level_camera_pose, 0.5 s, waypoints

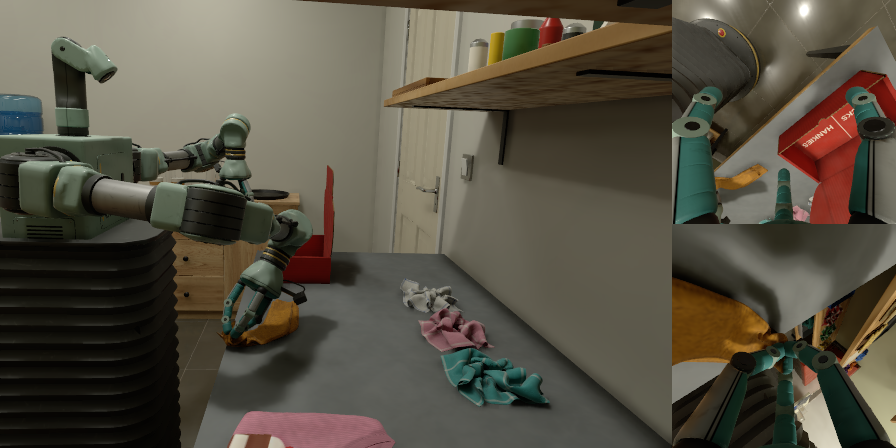R -188 403 867, -42 78 -46, -53 -62 -58, 0, tips 0 -6 148, 7 2 148, -9 7 149. L -300 244 1391, 0 100 0, 18 0 98, 142, tips 0 82 147, 71 -41 147, -71 -41 147. Base. Camera 443, 1 20 98, 100 -4 0
R453601467458578454447438442000t500500500i500500500m500500500 L425561598500600500518500598142t500500500i500500500m500500500 B500500500

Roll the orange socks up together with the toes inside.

R456602470447561441459421455035t500526483i469484474m533479473
